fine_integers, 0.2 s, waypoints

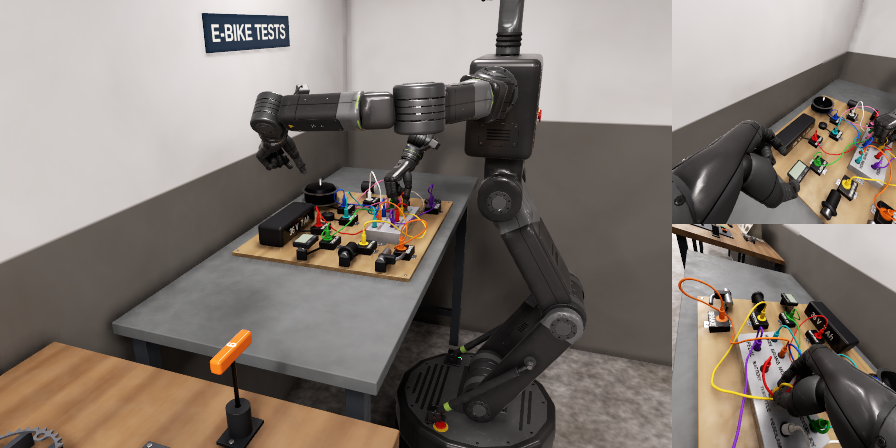R 269 -2 908, -17 17 -97, 70 72 0, 0, tips 15 37 125, 16 57 126, 6 43 72, -9 41 64, -21 40 58. L 433 403 1113, -29 -50 -82, -87 50 0, 26, tips 15 -18 124, 15 -75 125, 6 -43 75, -10 -40 66, -21 -39 60. Base. Camera -111 1498 1421, 35 -87 -35, -93 -36 -2
26910,-178,90780,-10918,-26993,-1342,0,1513,3737,12466,1612,5719,12592,633,4336,7167,-949,4054,6387,-2138,3980,5755,43329,40279,111285,12927,-22328,4112,2575,1519,-1818,12397,1520,-7468,12532,599,-4319,7465,-950,-4035,6589,-2125,-3890,5954,0,0,0

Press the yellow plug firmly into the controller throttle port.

26893,-191,90783,-10937,-26994,-1360,1089,1513,2737,12466,1512,6619,12592,632,4343,7298,-951,4064,6518,-2134,3982,5933,43312,40287,111274,12931,-22334,4104,2576,1515,-1817,12393,1524,-7462,12528,596,-4321,7477,-952,-4042,6601,-2101,-3949,5946,1,-3,0
